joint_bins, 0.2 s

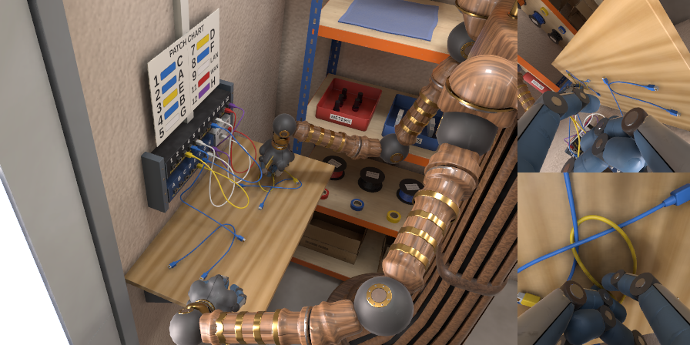R joints -3 11 -19 98 -10 -104 69, 625 -119 27, 15 -18 -97, 62 -75 23, 0, tips 0 21 148, 9 1 179, 0 -24 105, -11 1 179. L joints 83 71 -106 69 -48 83 68, 553 517 156, 3 -82 -57, -1 57 -82, 0, tips 0 -21 146, 20 0 179, 0 24 104, -20 -1 179. Torso joints 484. Base. Camera 266 1226 1254, 22 -72 -66, -94 -34 5

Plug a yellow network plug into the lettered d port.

130 124 128 138 123 127 123 0 128 128 127 128 128 128 128 128 128 128 128 128 128 128 128 128 128 128 128 0 128 128 128 128 128 128 128 128 128 128 128 128 128 128 128 128
